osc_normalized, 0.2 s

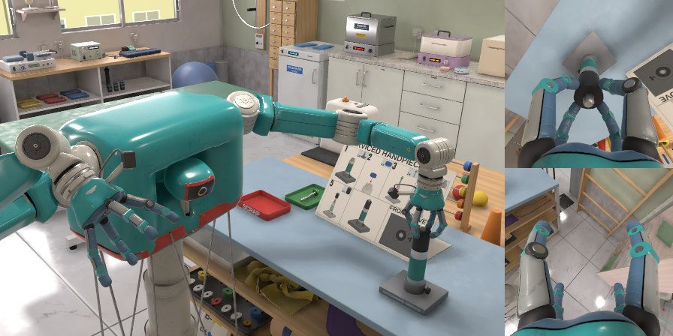R 351 -353 446, 74 20 -64, -2 -95 -31, 126, tips 0 -73 123, 72 0 123, 0 72 123, -72 0 123. L 545 394 203, 0 -1 -100, -99 14 0, 41, tips 0 28 122, 27 0 121, 0 -27 121, -27 0 121. Base. Camera 906 -789 869, -56 73 -39, 79 61 0

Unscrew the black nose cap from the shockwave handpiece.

[0.000, 0.000, 0.000, 0.000, 0.000, 0.000, -1.00, 0.000, 0.000, 0.000, 0.000, 0.000, 0.000, 0.000, 0.000, 0.000, 0.000, 0.000, 0.000, -0.002, -0.001, -0.085, -0.002, 0.000, -0.031, 0.16, 0.000, 0.011, 0.004, 0.013, 0.000, 0.004, 0.000, -0.012, 0.004, -0.012, 0.000, 0.004, 0.000, 0.000, 0.000]
